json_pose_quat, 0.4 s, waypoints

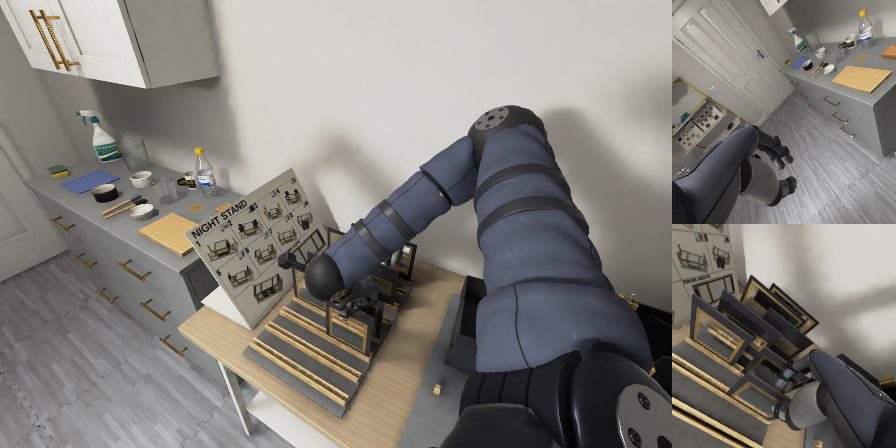R 414 -380 154, 0 0 -100, 26 -96 0, 18, tips 15 30 125, 24 63 126, 7 63 125, -10 40 66, -21 39 60. L 704 125 379, 5 2 -100, -99 -10 -6, 17, tips 15 -31 125, 24 -63 126, 6 -63 126, -10 -40 66, -22 -39 59. Base. Head -43 35. Camera 115 -60 688, 60 -56 -57, -68 -73 0
{"right": {"position": [0.414, -0.380, 0.154], "rotation": [0.001, 0.991, 0.133, -0.001], "gripper": 0.018, "thumb": [0.015, 0.030, 0.125], "index": [0.024, 0.063, 0.126], "middle": [0.007, 0.063, 0.125], "ring": [-0.010, 0.040, 0.066], "little": [-0.021, 0.039, 0.060]}, "left": {"position": [0.704, 0.125, 0.379], "rotation": [0.026, -0.742, 0.670, -0.013], "gripper": 0.017, "thumb": [0.015, -0.031, 0.125], "index": [0.024, -0.063, 0.126], "middle": [0.006, -0.063, 0.126], "ring": [-0.010, -0.040, 0.066], "little": [-0.022, -0.039, 0.059]}, "base": [0.000, 0.000, 0.000], "head": [-0.751, 0.610]}

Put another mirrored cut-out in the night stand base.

{"right": {"position": [0.413, -0.380, 0.136], "rotation": [0.001, 0.991, 0.134, -0.001], "gripper": 0.017, "thumb": [0.015, 0.031, 0.125], "index": [0.024, 0.063, 0.125], "middle": [0.007, 0.063, 0.126], "little": [-0.021, 0.039, 0.059]}, "left": {"position": [0.703, 0.125, 0.379], "middle": [0.006, -0.064, 0.126], "little": [-0.022, -0.039, 0.060]}}
